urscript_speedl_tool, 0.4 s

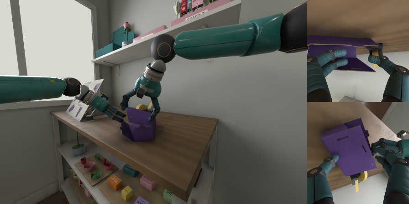R -59 77 391, -37 83 41, -90 -43 6, 95, tips 0 -57 145, 12 56 147, -12 56 147. L -146 117 483, 71 58 40, -45 -7 89, 45, tips 0 31 129, 12 -32 132, -12 -30 131. Base. Camera 177, 0 10 100, 100 0 0

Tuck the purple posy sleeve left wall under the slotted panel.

speedl(in_tool([-0.001, -0.005, -0.002, 0.00, 0.00, 0.00]), a=5) # right
rq_move(51) # right
set_thumb([0.000, 0.000, 0.000]) # right
set_index([0.000, 0.000, 0.000]) # right
set_middle([0.000, 0.000, 0.000]) # right
speedl(in_tool([0.051, -0.200, -0.072, -0.06, 0.43, -0.46]), a=5) # left
rq_move(164) # left
set_thumb([0.000, 0.000, 0.000]) # left
set_index([0.000, 0.000, 0.000]) # left
set_middle([0.000, 0.000, 0.000]) # left
set_base([0.000, 0.000, 0.000])
